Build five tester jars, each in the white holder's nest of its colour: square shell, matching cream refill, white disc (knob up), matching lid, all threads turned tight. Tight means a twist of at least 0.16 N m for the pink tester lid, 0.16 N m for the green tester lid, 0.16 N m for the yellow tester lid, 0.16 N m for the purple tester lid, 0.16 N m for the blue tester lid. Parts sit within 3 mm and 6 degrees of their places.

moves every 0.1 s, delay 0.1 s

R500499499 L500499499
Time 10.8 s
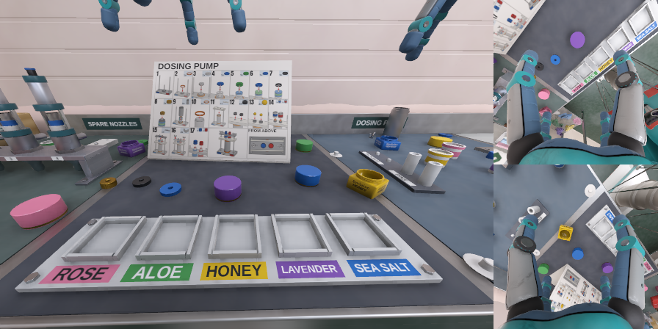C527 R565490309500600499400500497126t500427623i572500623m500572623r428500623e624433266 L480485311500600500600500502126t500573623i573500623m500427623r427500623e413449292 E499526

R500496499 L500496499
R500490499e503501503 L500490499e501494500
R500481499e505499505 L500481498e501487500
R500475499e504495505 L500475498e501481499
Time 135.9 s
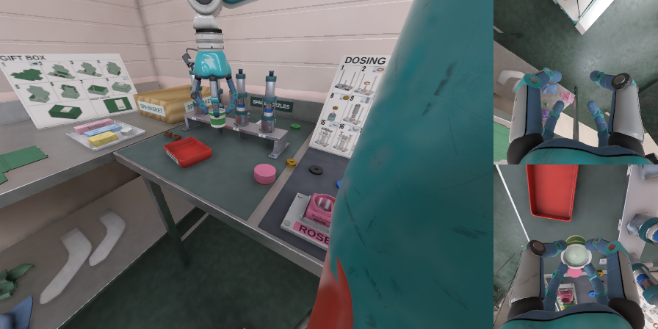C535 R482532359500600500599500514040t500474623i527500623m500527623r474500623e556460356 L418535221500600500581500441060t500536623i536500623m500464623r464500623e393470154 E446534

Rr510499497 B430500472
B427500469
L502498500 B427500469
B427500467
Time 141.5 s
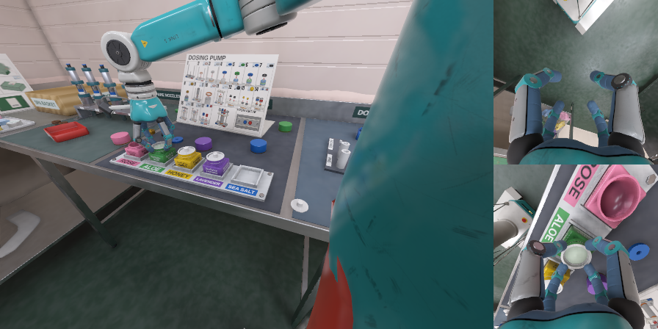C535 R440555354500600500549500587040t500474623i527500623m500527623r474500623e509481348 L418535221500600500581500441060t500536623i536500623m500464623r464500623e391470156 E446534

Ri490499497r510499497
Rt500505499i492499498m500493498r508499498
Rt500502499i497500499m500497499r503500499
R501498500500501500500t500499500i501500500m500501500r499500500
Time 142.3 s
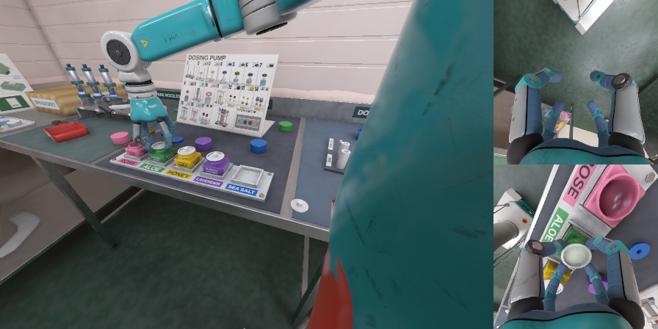C535 R440555354500600500551500586046t500471623i530500623m500530623r471500624e509480348 L418535221500600500581500441060t500536623i536500623m500464623r464500623e391470156 E446534

R513482502500501500500t500493500
R526478506500506500500t500495500r494500499
R543481510500511500500
R556486513500515500500t500499500
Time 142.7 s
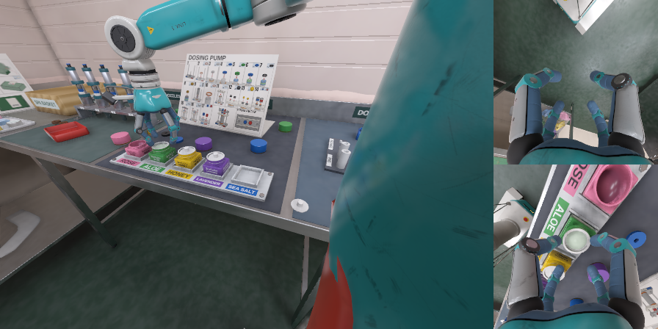C535 R447547356500600500555500583061t500463623i537500623m500537623r462500623e521475354 L418535221500600500581500441060t500536623i536500623m500464623r464500623e391470156 E446534

R563491514500517500500e557481516
R563493514500517500500e559483511
R563494514500517500500e558484505
R564497513499517499500
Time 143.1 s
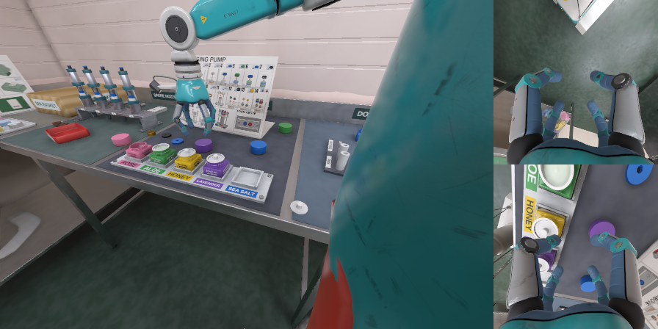C535 R474544362500600501574500567062t500462623i538500623m500538623r462500623e546468360 L418536221500600500581500441060t500536623i536500623m500464623r464500623e390471156 E446534

R562494514499516500500
R563495514500516500500
R564496514500517500500
R564496514500517500500
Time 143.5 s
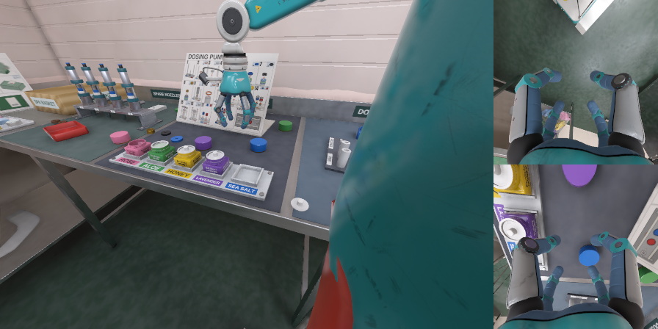C535 R501542369500600500588500547062t500462623i538500623m500538623r462500623e570459356 L418534221500600500581500441060t500536623i536500623m500464623r464500623e390469156 E446534

R563496514500517500500
R563496514500517499500
R563496514500516499500
R562495514500516500500
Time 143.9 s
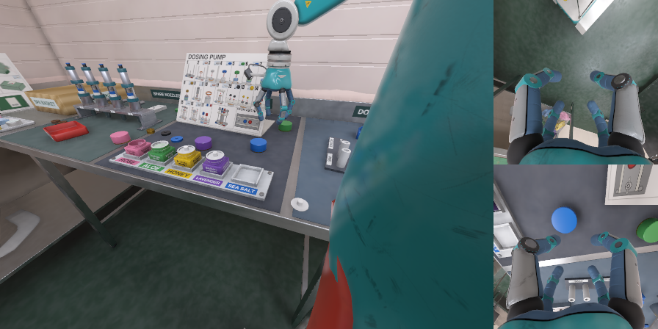C535 R528540375500600500597500523062t500462623i538500623m500538623r462500623e587451347 L418534221500600500581500441060t500536623i536500623m500464623r464500623e390469156 E446534

R563495514500517500500
R564496514500517500500
R564496514500517500500
R562496514500516500500
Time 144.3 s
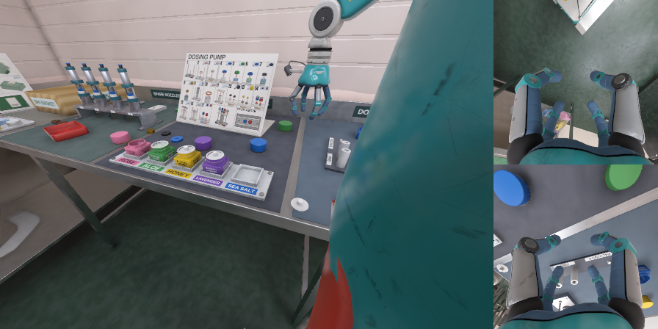C535 R555539381500600500600500498062t500462623i538500623m500538623r462500623e597443337 L418534221500600500581500441060t500536623i536500623m500464623r464500623e390469156 E446534

R562496514500516500500
R563496514500517500500
R563495514500517500500
R563496514500517500500
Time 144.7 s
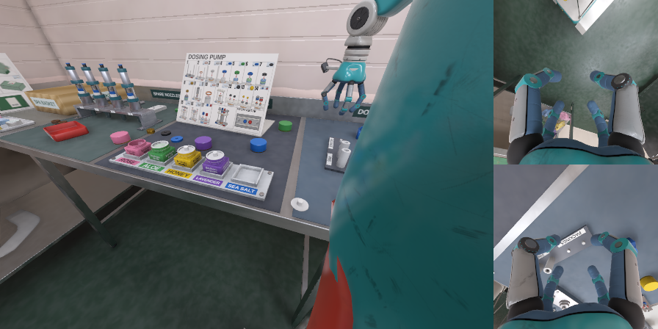C535 R581538387500600500596500473062t500462623i538500623m500538623r462500623e600440332 L418534221500600500581500441060t500536623i536500623m500464623r464500623e390469156 E446534

R562500514500516500500
R559505513500516500500
R544513510500512499500
R526520506500507499500
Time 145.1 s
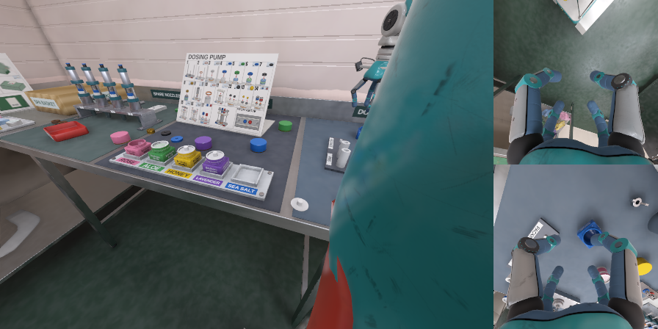C535 R607539393500600500587500451062t500462623i538500623m500538623r462500623e599445336 L418534221500600500581500441060t500536623i536500623m500464623r464500623e390469156 E446534

R511517502
R503509500
R500503499
hold
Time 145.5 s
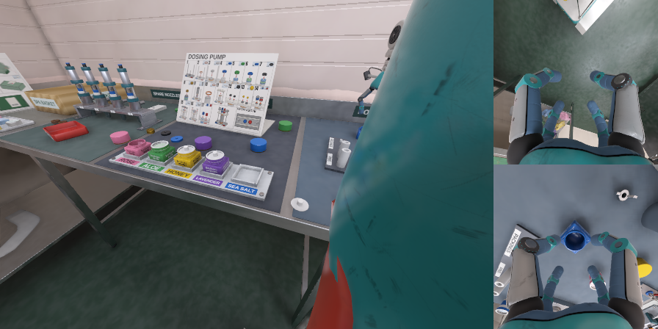C535 R612545394500600500585500447062t500462623i538500623m500538623r462500623e597448339 L418534221500600500581500441060t500536623i536500623m500464623r464500623e390469156 E446534

R500499500
hold
hold
hold
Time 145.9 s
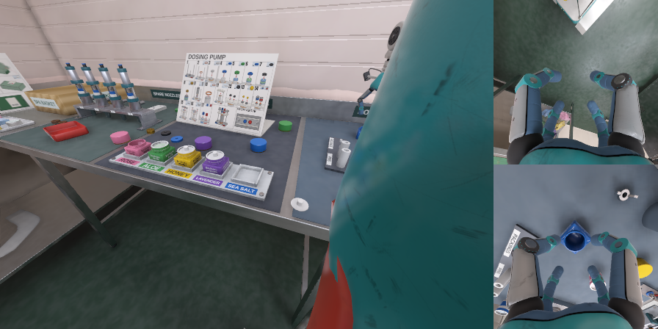C535 R612545394500600500585500447062t500462623i538500623m500538623r462500623e597448339 L418534221500600500581500441060t500536623i536500623m500464623r464500623e390469156 E446534

hold
R500500500
hold
hold
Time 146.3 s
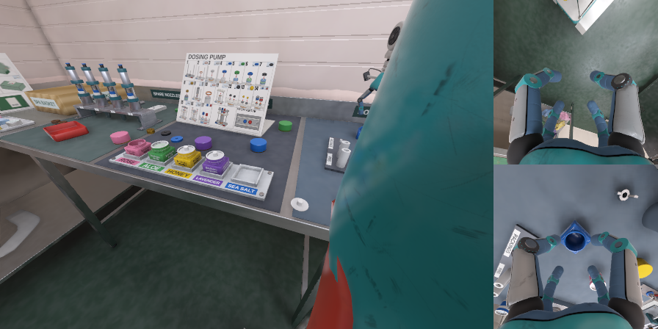C535 R611546394500600500585500447062t500462623i538500623m500538623r462500623e597448339 L418534221500600500581500441060t500536623i536500623m500464623r464500623e390469156 E446534

hold
R499512499
R498525498500499500500
R498531499
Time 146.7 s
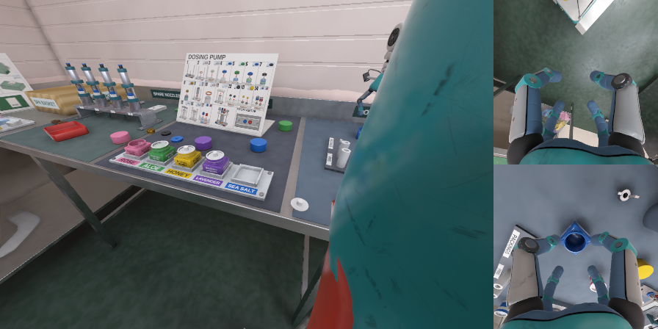C535 R611549394500600500585500447062t500462623i538500623m500538623r462500623e595451341 L418534221500600500581500441060t500536623i536500623m500464623r464500623e390469156 E446534

R500530499
R501524500
R500516500
R500508500
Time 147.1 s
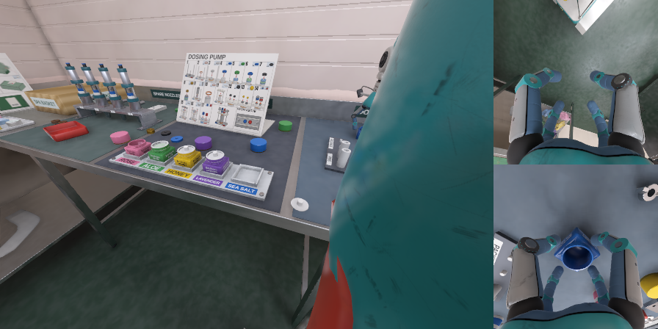C535 R611561394500600500585500448062t500462623i538500623m500538623r462500623e592458346 L418534221500600500581500441060t500536623i536500623m500464623r464500623e390469156 E446534

R500502499
hold
hold
R501499500500499501500t500504500i496500500m500495500r504500500
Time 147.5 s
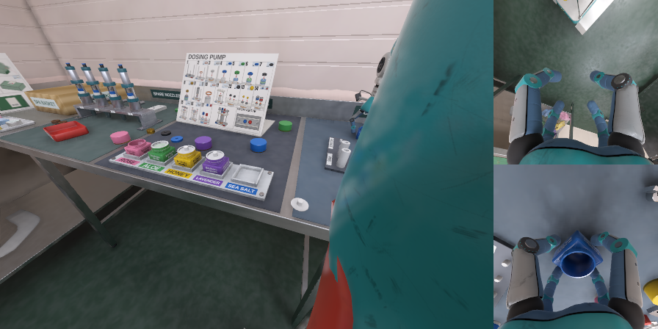C535 R611563394500600500585500448062t500462623i538500623m500538623r462500623e592458346 L418534221500600500581500441060t500536623i536500623m500464623r464500623e390469156 E446534

R502499500500498501500t500505500i495500500
R502499500500498500500t500505500i495500500m500495500r505500500
Rt500505500i495500500m500494500r504500500
R500498500500500500500t500505500i495500500m500495500r504500500
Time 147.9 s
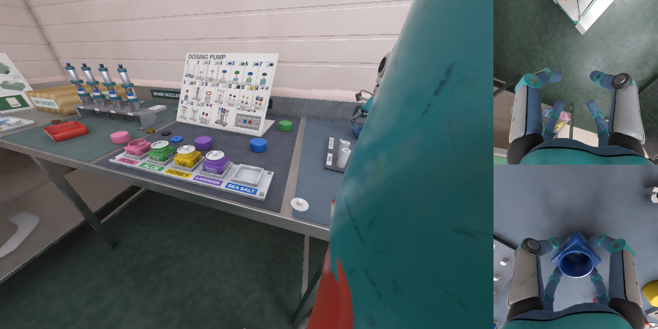C535 R611563394500600500587500450052t500467623i533500623m500533623r466500623e592459346 L418534221500600500581500441060t500536623i536500623m500464623r464500623e390469156 E446534

R500496500500502500500t500499500i495500500m500499500r504500500
R500490499t500499500i500500499r501500501
R500482499t500506499i493500498m500491498r506500499
R495471497t500511497i486500495m500485495r513500496
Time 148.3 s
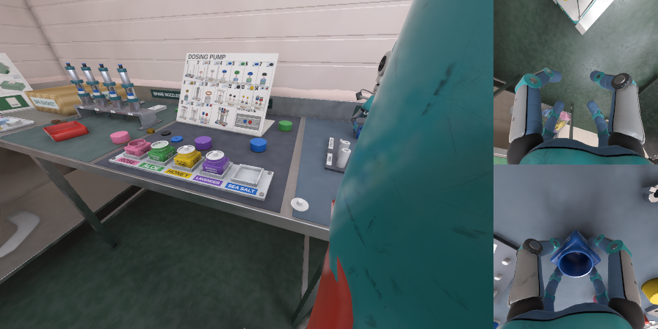C535 R611561394500600500586500448052t500467623i532500624m500533624r467500623e592457345 L418534221500600500581500441060t500536623i536500623m500464623r464500623e390469156 E446534

R486465493t500514496i481500494m500480493r518500494
R468470485500499500500
R450481479500497500500
R441489476500497500500t500512496i483500494
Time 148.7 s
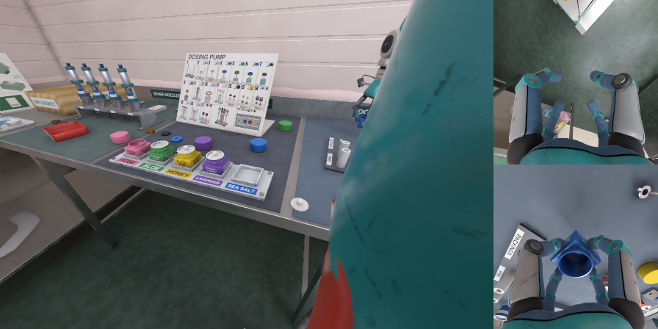C535 R601548390500600500586500450048t500470623i530500623m500531623r469500623e598444336 L418534221500600500581500441060t500536623i536500623m500464623r464500623e390469156 E446534

R439494474500497500500
R440496473500497500500e502494497
R441496472500497500500e500499501
R441496472500497501500
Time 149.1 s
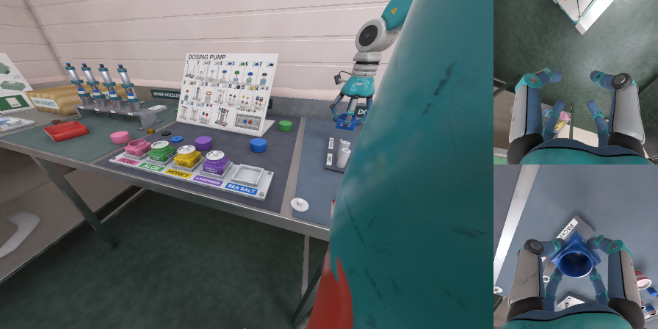C535 R578547380500600500589500454048t500470623i530500623m500531623r469500623e599441333 L418535221500600500581500441060t500536623i536500623m500464623r464500623e391470156 E446534

R442497470499497500500
R442496470499497500500
R442497469500498500500
R443497468500498501500
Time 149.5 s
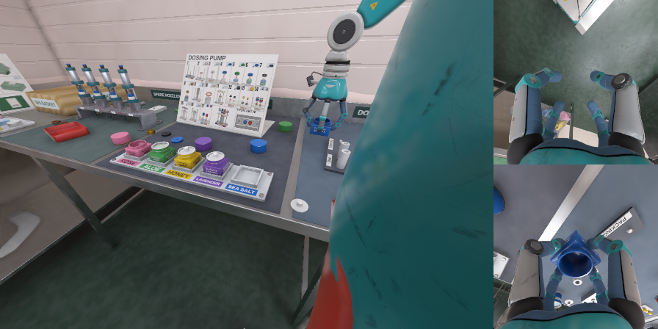C535 R550545365500600500591500459048t500470623i530500623m500531623r469500623e595444339 L418535221500600500581500441060t500536623i536500623m500464623r464500623e390470156 E446534

R443496468500497501500
R443496467500497501500
R443496466500497500500
R444497465499497500500e460526527
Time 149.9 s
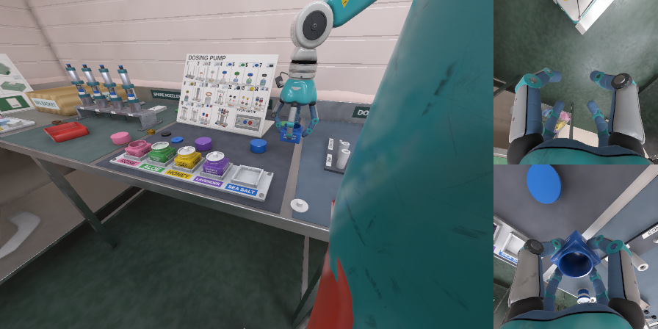C535 R525544351500600500593500463048t500470623i530500623m500531623r469500623e585454349 L418535221500600500581500441060t500536623i536500623m500464623r464500623e390470156 E446534

R447499464499498500500
R455506464500498501500
R467515467500498501500
R483520480
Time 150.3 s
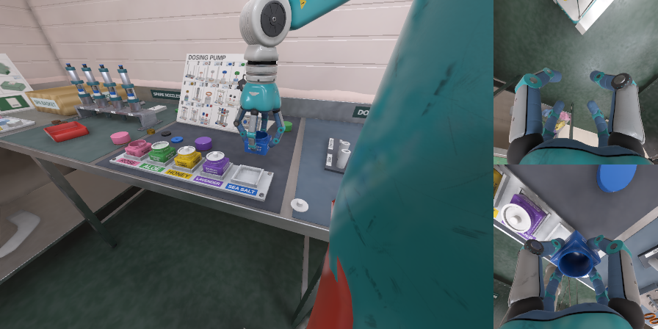C535 R506545338500600500594500466048t500470623i530500623m500531623r469500623e570462356 L418535221500600500581500441060t500536623i536500623m500464623r464500623e391470156 E446534

R495520493
R500513499
R501505500
hold
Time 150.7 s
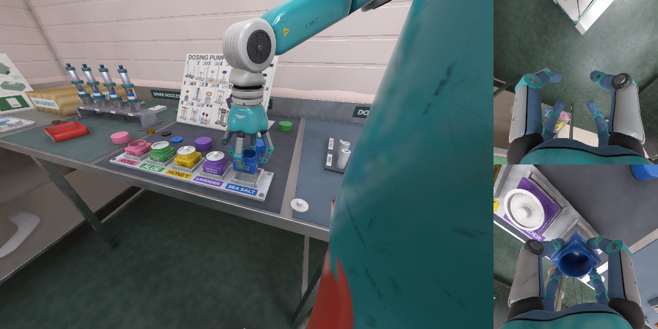C535 R502553333500600500594500467048t500470623i530500623m500531623r469500623e563470358 L418535221500600500581500441060t500536623i536500623m500464623r464500623e390470156 E446534

hold
hold
hold
hold
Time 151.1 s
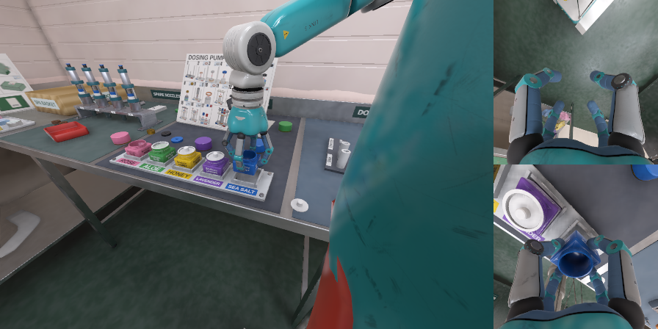C535 R502553333500600500594500467048t500470623i530500623m500531623r469500623e563470358 L418535221500600500581500441060t500536623i536500623m500464623r464500623e390470156 E446534

hold
R502499499
hold
R501498500
